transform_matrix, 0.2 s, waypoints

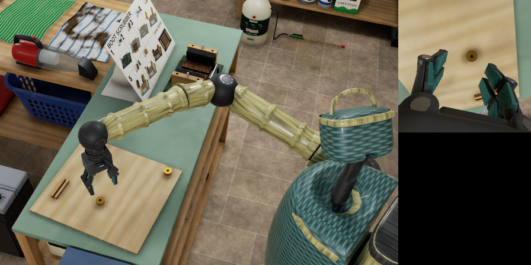R 694 315 108, 0 0 -100, 29 96 0, 70. Camera -99 867 1417, 40 -53 -75, -76 -65 5
matrix: -0.958 0.287 0.004 0.694 0.287 0.958 -0.004 0.315 -0.005 -0.003 -1.000 0.108; gripper: 0.070

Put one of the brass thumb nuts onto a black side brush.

matrix: -0.972 0.235 0.005 0.690 0.235 0.972 -0.002 0.332 -0.006 -0.001 -1.000 0.106
